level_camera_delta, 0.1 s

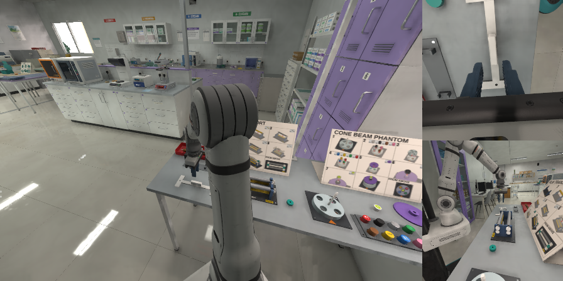R -79 536 521, -1 100 1, -28 0 -96, 28. Base. Camera 638, 0 55 83, 100 0 0

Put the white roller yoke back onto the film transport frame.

R500535499500500500498 B500500500
